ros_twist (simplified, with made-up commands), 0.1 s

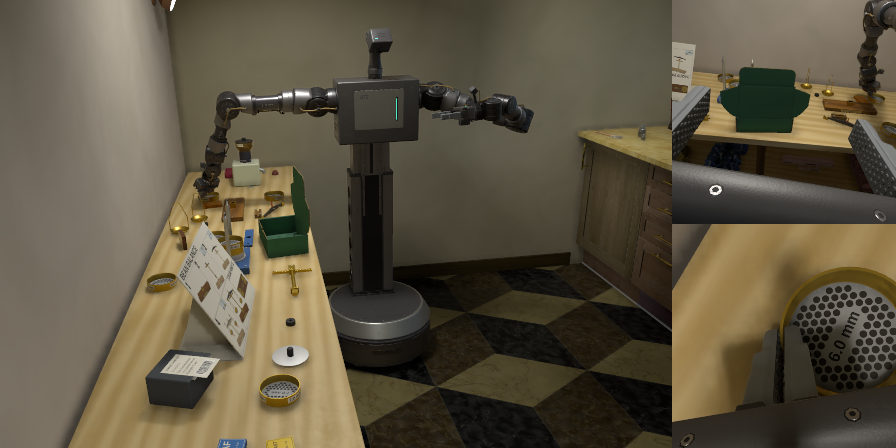R -99 -818 831, -46 -39 -80, -64 77 -1, 4. L 453 169 1251, 1 -100 -7, -99 -1 -13, 110. Base. Camera 2582 -483 1637, -93 11 -35, 13 99 -3

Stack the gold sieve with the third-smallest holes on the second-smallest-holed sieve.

right_twist: {linear: {x: 0.109, y: 0.101, z: 0.132}, angular: {x: 0.00, y: 0.07, z: 0.26}}
right_gripper: {position: 0.000}
left_twist: {linear: {x: 0.000, y: 0.000, z: 0.000}, angular: {x: 0.00, y: 0.00, z: 0.00}}
left_gripper: {position: 0.110}
cmd_vel: {linear: {x: 0.000, y: 0.000}, angular: {z: 0.00}}
